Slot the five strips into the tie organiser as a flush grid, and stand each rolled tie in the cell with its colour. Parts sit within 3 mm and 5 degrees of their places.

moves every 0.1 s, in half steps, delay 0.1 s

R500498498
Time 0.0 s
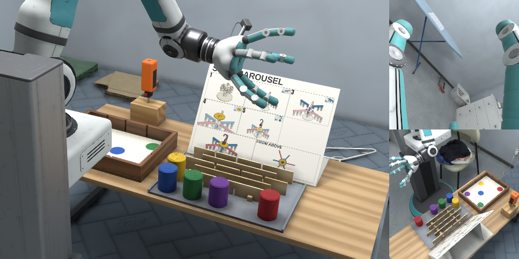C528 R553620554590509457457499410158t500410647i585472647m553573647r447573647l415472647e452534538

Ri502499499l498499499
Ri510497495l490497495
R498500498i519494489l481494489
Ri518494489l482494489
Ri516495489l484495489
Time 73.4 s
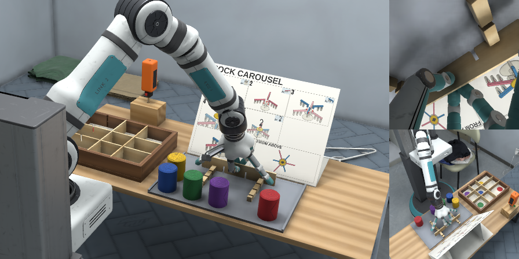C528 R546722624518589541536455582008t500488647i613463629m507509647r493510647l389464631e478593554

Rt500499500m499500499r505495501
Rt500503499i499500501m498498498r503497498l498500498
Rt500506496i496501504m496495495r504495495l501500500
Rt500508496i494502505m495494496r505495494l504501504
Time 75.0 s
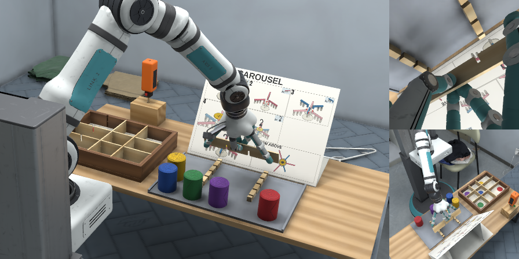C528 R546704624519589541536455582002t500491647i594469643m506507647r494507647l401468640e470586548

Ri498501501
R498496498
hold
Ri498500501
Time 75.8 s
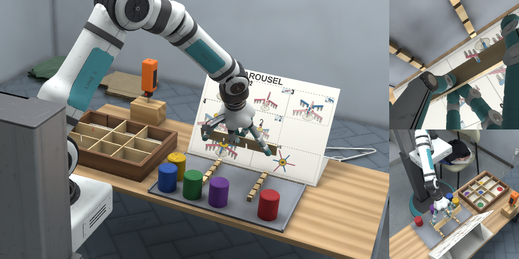C528 R542699626516590542532455584002t500491647i591470645m506507647r494507647l400468640e468584547

R435494522496476500500
R424496527496470501500
R418494530494468501500
R414496529494466499500
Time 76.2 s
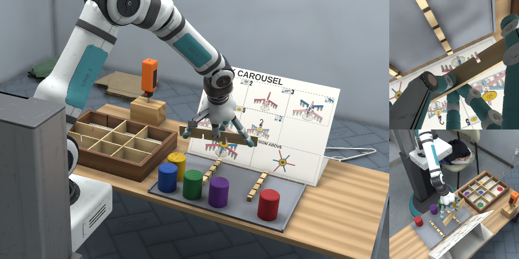C528 R527698631507591541514459590002t500491647i591470645m506507647r494507647l400468640e463582548

R412496529496466500500
R411496531496466500500
R413498531496466500500
R414498529496466500500
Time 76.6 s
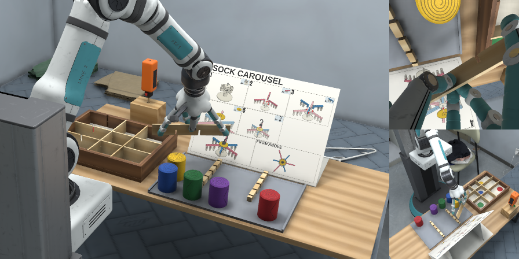C528 R507698638498593538489462592002t500491647i591470645m506507647r494507647l400468640e457580550

R414498529496466498500
R411498531496466498500
R411498531496466500500
R413500531496466498500
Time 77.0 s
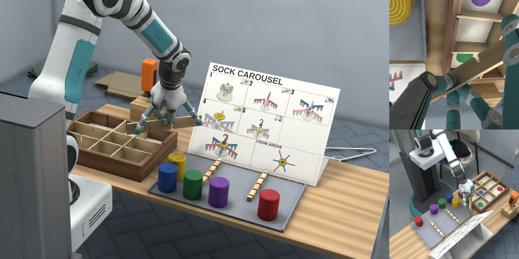C528 R487698645491594533465466587002t500491647i591470645m506507647r494507647l400468640e452580552

R411500531496466498500
R411500531497466496500
R414502529495466495500
R412504529495466495500
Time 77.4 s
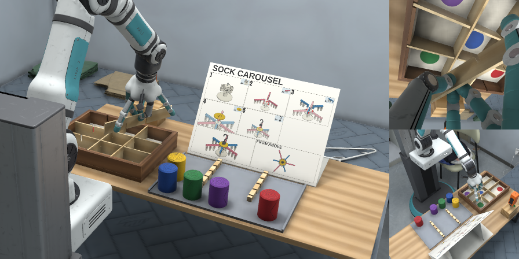C528 R467699652486595526442471576002t500491647i591470645m506507647r494507647l400468640e446580557

R411504531495466493500
R411504531493466491500
R415506532493466489500
R418508528493468489500
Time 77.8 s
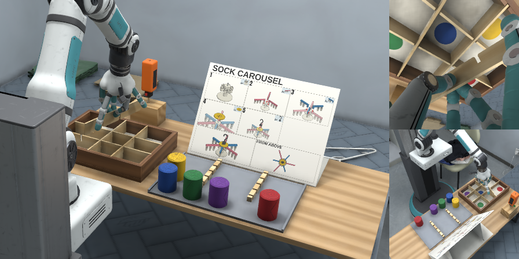C528 R447700659487598517422479559002t500491647i591470645m506507647r494507647l400468640e440583563

R426508525495472489500
R437510520497476492500
R452514516497482492500
R467518510497488494500
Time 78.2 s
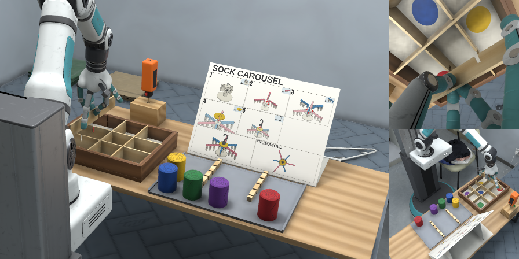C528 R431703664492599511410488543002t500491647i591470645m506507647r494507647l400468640e433587570

R481512506499492496500
R494504501
hold
hold
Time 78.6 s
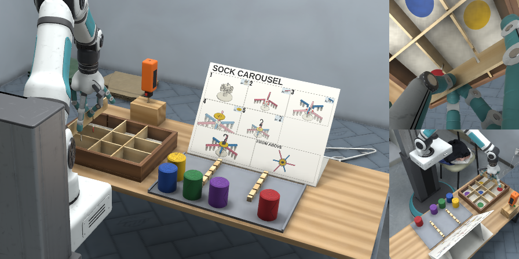C528 R427706666494599509408491538002t500491647i591470645m506507647r494507647l400468640e430589573

hold
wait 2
R504496497
hold
hold
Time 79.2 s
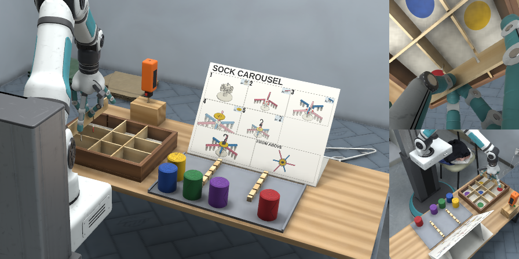C528 R428706666494599509408491538002t500491647i591470645m506507647r494507647l400468640e431589573

hold
R500506498500500498500
R500514498
R500516498
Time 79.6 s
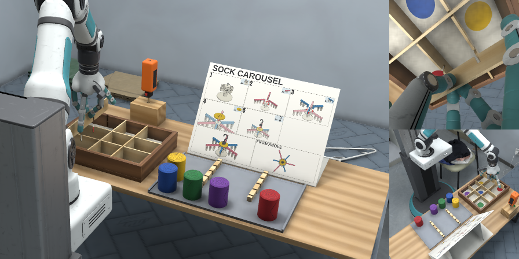C528 R428707666495599509408492538002t500491647i591470645m506507647r494507647l400468640e430589573

R500514498
R500514498502500498500
R500512496504500499500
R501508494
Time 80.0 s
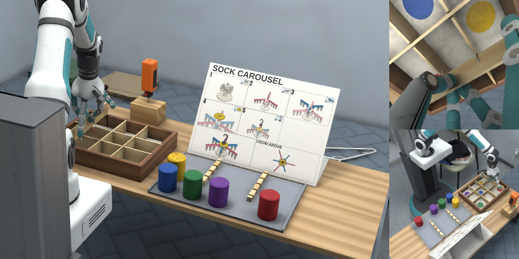C528 R428711666496599510408492538002t500491647i591470645m506507647r494507647l400468640e430591575

R501504494
R500502496498500500500
R500502498496500501500
R500504498496500503500
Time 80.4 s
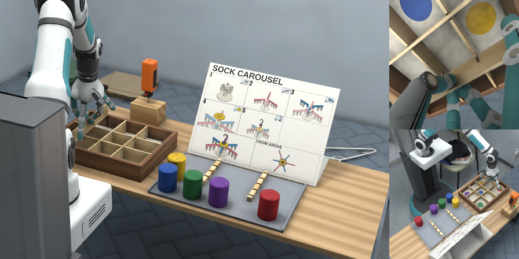C528 R428712665496599510408492538002t500491647i591470645m506507647r494507647l400468640e430591575

R502506498494500503500
R504506500492500503500
R502506502494500503500
hold
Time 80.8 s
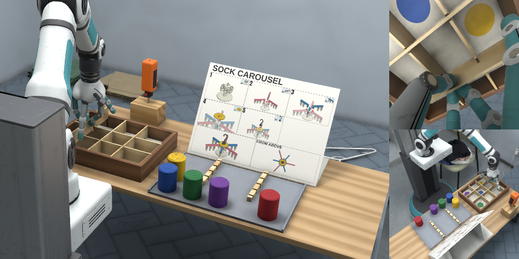C528 R428714666493600505408492539002t500491647i591470645m506507647r493507647l400468640e431593578

hold
R502496496500500500500
hold
R500498498t500509495i501500499m494493495r506494495
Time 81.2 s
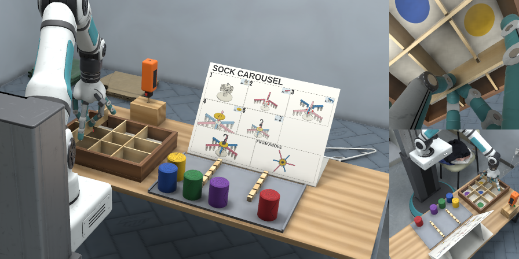C528 R428714666493600504408492539002t500491647i591470645m506507647r493507647l400468640e431594579

R500498500t500516490i502500499m490488491r510488491l498499499
R500500500t500522484i501500499m487483486r514483486
R500516498t500522484i499500500m487483485r514483485
R500532498t500522484l501500500
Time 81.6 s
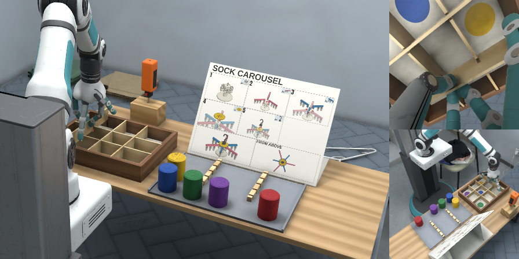C528 R428715666493600504408492539000t500492646i592470644m505506646r494506647l400467640e431594579

R500534498i498501501
R500526498500500500500m487483486
R500512496
R502502498
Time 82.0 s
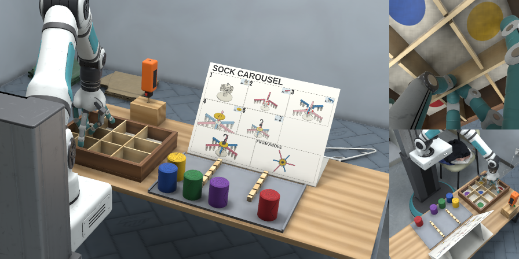C528 R428722666493600503408492539000t500492646i590471645m505506646r494506647l405469643e431597582

hold
hold
Rt500517489m490487490r510487490l496499498
Rt500506497m496495497r504496497l499500499
Rt500499500m500501500r500501500l501500500
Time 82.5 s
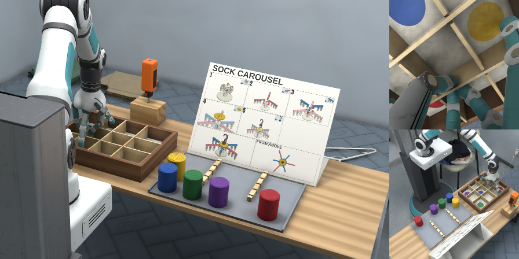C528 R428722666493600503408492539000t500492646i590471645m505506646r494506647l405469643e431598582

Rl501500501
R500500498t500500499m500501499r500500499
Rt500500499m500500499r500500499
Rt500497499i504499498m502502499r499502499l498500499
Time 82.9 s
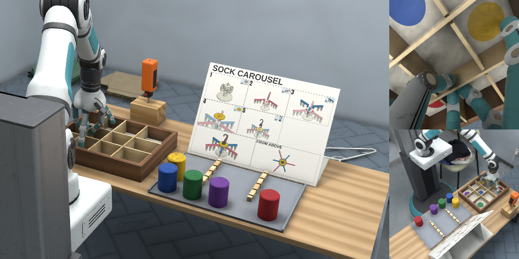C528 R428722666493600503408492539005t500490647i590471645m507508647r493508647l404468643e431598582

Rt500492500i510497494m503505500r497505500l493498495
Rt500491500i513496492m503506500r497506500l491498494
Rt500495500i513496492l489496491
Rt500499500i511496492r497505500l490497492
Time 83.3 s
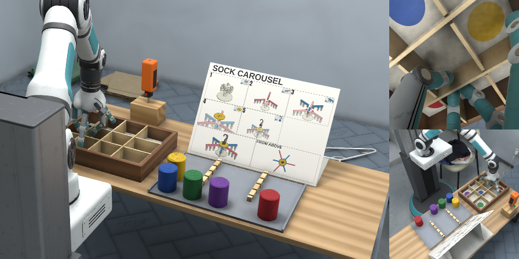C528 R428722666493600503408492539014t500483646i597469641m509511646r492511646l400467640e431598582

Ri509497493r497504501l494498495
R502496498i510496491l493498494
R502484498i510497492l492498493
R502468498i511497491l490498492
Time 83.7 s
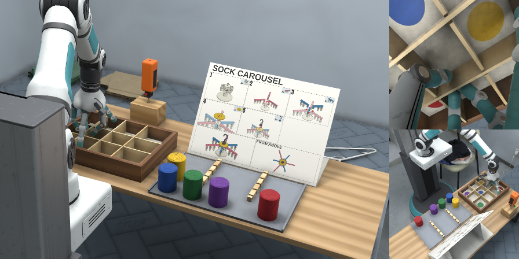C528 R428722666493600504408492539018t500482646i603466637m510514646r491514646l397466638e431598582

R500454498i513497489r500500501l489498490
R500448496i506499495r501499500l494499495
R500446498i501500499l496498496
R500452498i498500502
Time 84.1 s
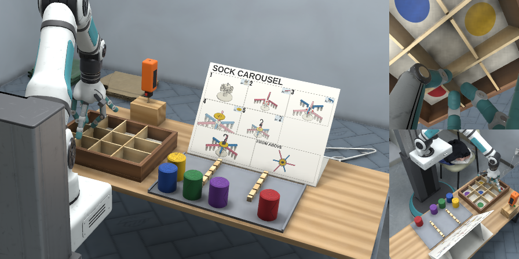C528 R428713666493600504408492539020t500482646i615463627m510514646r489515647l391465632e431594578

R500472498
Ri499500501l497499497
hold
hold
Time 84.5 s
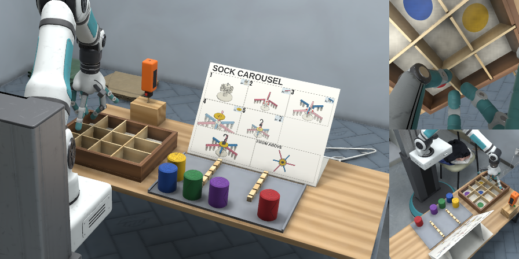C528 R428707666493600504408492539019t500482646i613463629m510514646r490515647l389464631e431592576

Rt500500501
Rt500490504i496501503m506509503r494508503l501501501
Rt500467508i488504510m520528507r480527507l510504508
Rt500449505i479507514m534546504r466546504l520506513
Rt500443498i477508514m535549498r465548498l520506512
Rt500459493m526536493r474536493l512504506
